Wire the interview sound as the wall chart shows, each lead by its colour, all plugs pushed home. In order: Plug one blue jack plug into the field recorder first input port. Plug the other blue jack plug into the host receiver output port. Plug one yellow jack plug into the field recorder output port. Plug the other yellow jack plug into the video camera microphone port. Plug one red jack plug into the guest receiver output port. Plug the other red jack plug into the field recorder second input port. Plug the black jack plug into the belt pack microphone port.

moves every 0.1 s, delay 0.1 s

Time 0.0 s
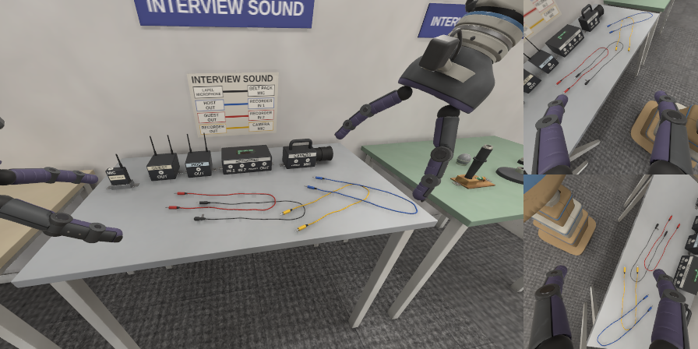C532 R544535321459591502452476584126t500426646i500574647e601487271 L440547309551566555568509427126t500575646i500426647e363523244 E495532

R501499499 L501499499
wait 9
R500496498e499500505 L501496498
R500490498e499498511 L501489498e501498509
R501482498e498491512 L501481499e502494514
R501476499e495482506 L501476499e503488514
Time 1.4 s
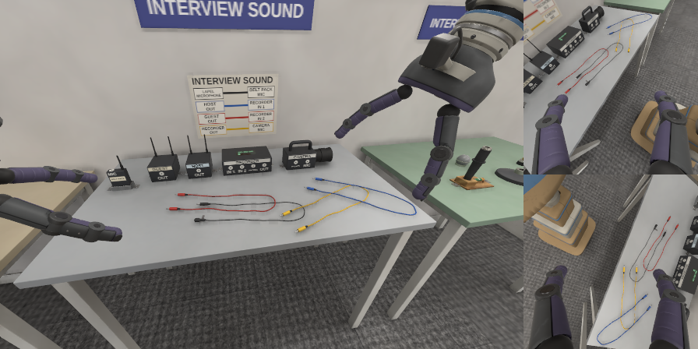C532 R544534321459591503452476584126t500426646i500574647e601490273 L440547309551566555568509427126t500575646i500426647e363525245 E495532

R501472499e492475500 L500471499e504484514
R500474498e494475499 L500473498e504484512
R500477499e497478501 L501477499e503484509
R501479499e498479501 L501479499e503484508
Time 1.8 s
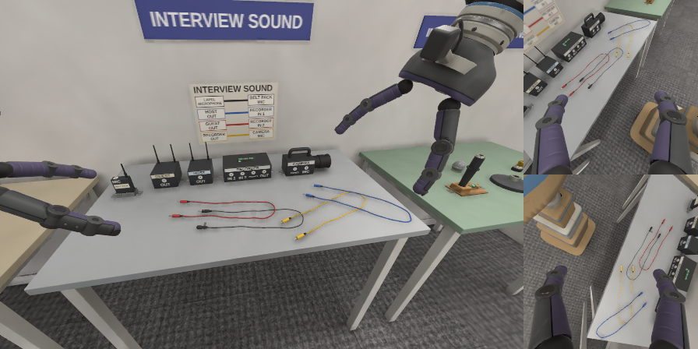C532 R544533322459591503452476584126t500426646i500574647e599490275 L440545310551566555568509427126t500575646i500426647e364528251 E495532

R501479499e499479501 L501479499e503485509
R501483499e503482503 L501483499e502488508
R501491499e503491503 L501491499e502495508
hold
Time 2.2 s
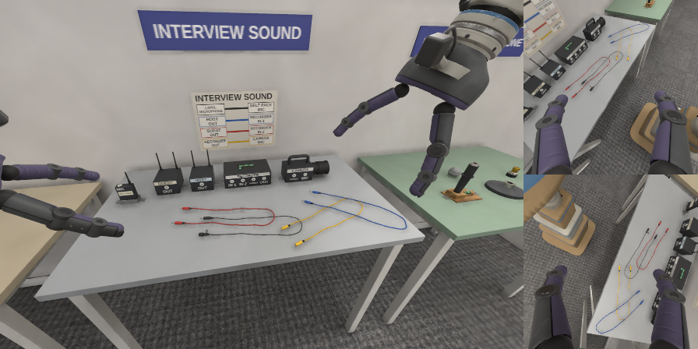C532 R544535322459591503451476584126t500426646i500574647e599490276 L440547311551566555568509427126t500575646i500426647e365531255 E495532

hold
hold
hold
hold
B502501502
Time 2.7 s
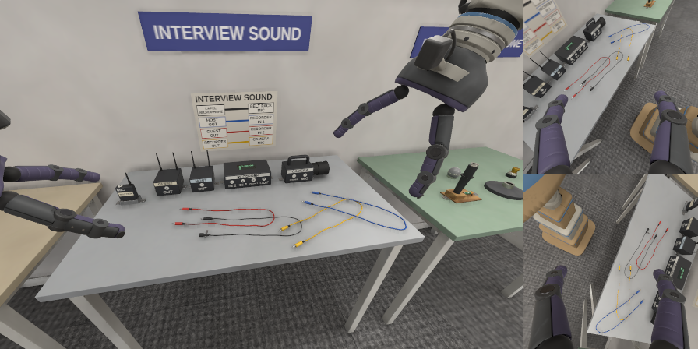C532 R544535322459591502452476584126t500426646i500574647e600490276 L440547311551566555568509427126t500575646i500426647e365531256 E495532

B508502505
B514504509
B520505514
B526507518
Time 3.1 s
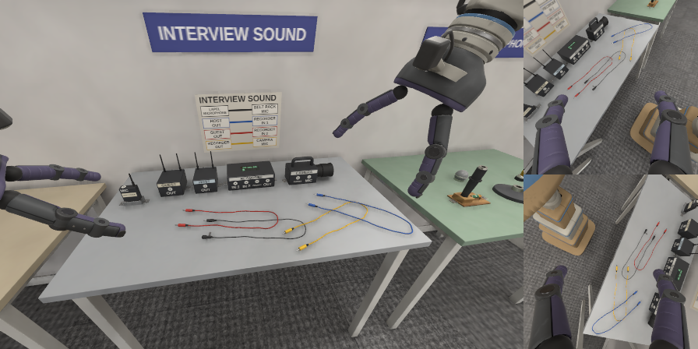C532 R544535323459591503452476584126t500426646i500574647e600490275 L440547311551566555568509427126t500575646i500426647e365531256 E495532

B531509521
B536511525
B540512527
B543512529
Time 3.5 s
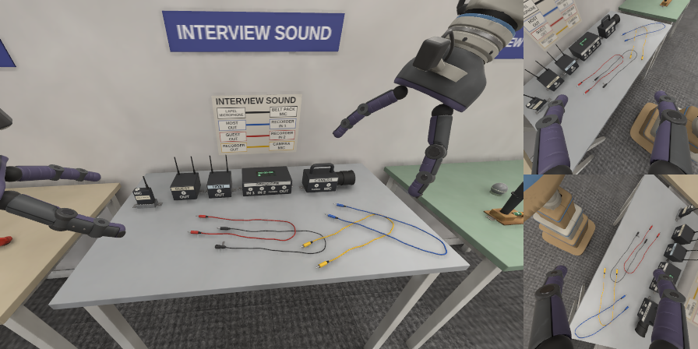C532 R544535323459591503452476584126t500426646i500574647e601490273 L440547311551566555568509427126t500575646i500426647e366531256 E495532

B545513531
B547514532
L500499499 B546513531
B545513531
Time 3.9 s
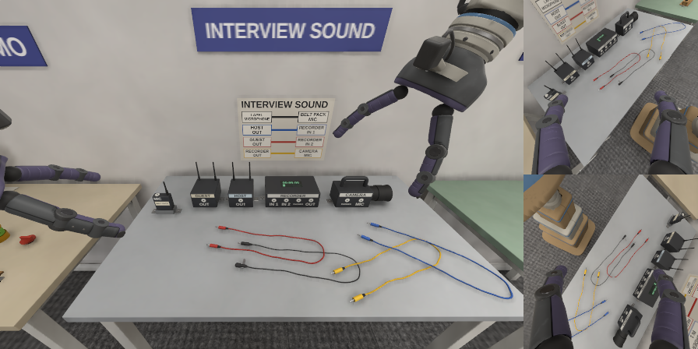C532 R544535322459591502452476584126t500426646i500574647e601490272 L440547311551566555568509427126t500575646i500426647e366531255 E495532

B544513531
R500499498 B541512529
B538511526
B534510523
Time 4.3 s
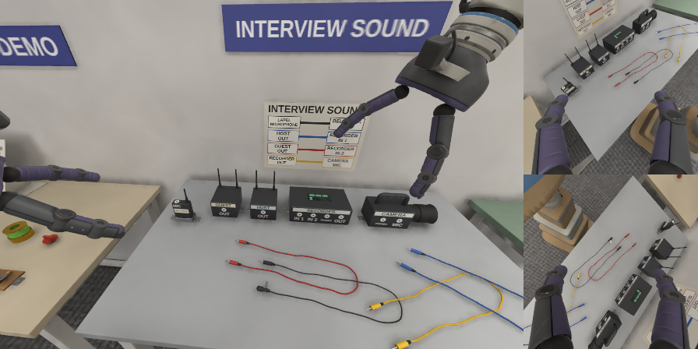C532 R544535322459591502452476584126t500426646i500574647e601490273 L440547310551566555568509427126t500575646i500426647e366531255 E495532

B529508520
B524507516
B517505512
B511503508
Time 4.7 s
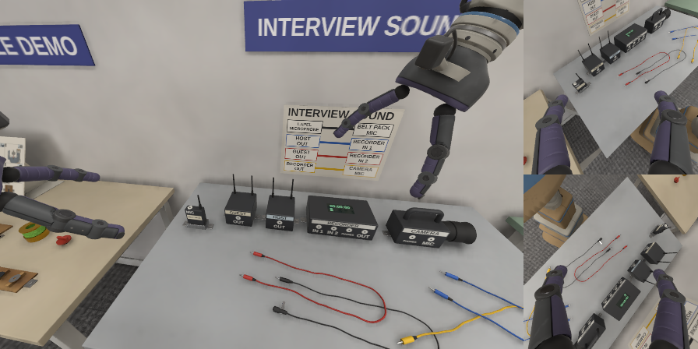C532 R544535322459591502452476584126t500426646i500574647e601490274 L440547310551566555568509427126t500575646i500426647e366531255 E495532

hold
hold
hold
hold
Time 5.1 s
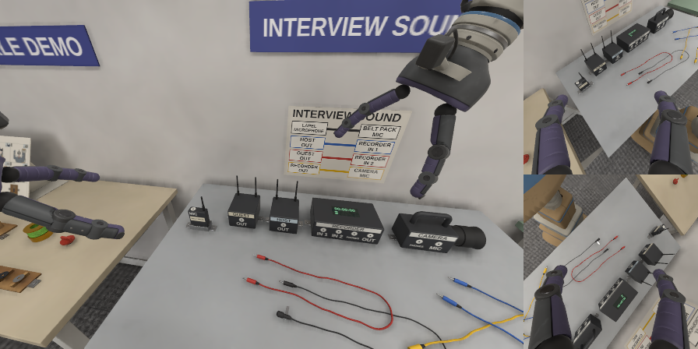C532 R544534322459591503452476584126t500426646i500574647e600490276 L440547310551566555568509427126t500575646i500426647e365531256 E495532

hold
hold
hold
hold
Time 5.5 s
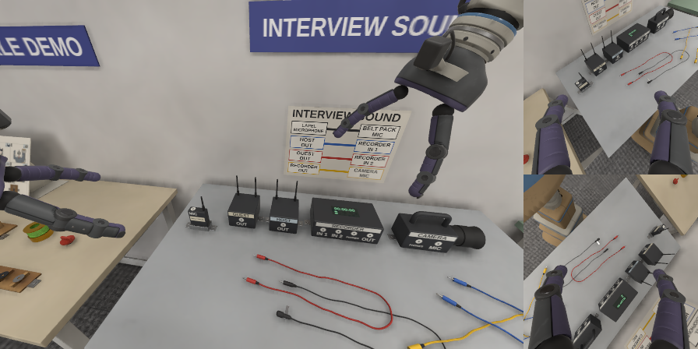C532 R544535322459591502451476584126t500426646i500574647e600490276 L440547311551566555568509427126t500575646i500426647e365531256 E495532

R510506499501495498500t500512500i500488500e500498497 L497499500499496497500e497501494
R522515500502490496500e502495492 L492500503497491494500e494501487
R536525501503484493500t500511500i500489500e506496488 L486502507494486489500e492502481
R546532501505480491500t500507499i500490499e508499492 L481503511492482486500e491504478
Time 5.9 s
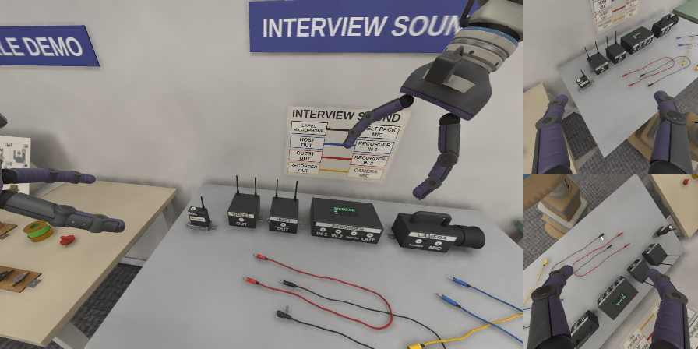C532 R550539323463593500442477578110t500436646i500563647e601489274 L437548312550565557574502433126t500575646i500426647e364531253 E495532

R550536501506478491500t500506500i500489500e512504495 L479504513492479484500e492505480
R551538501506477491500t500505500i500489500e514507497 L479504513492479484500
R551538501507477492500t500506500i500488500e519513499 L480505512492479485500
R552539501508477492500t500507500i500489496e523518499 L479506512492478484500
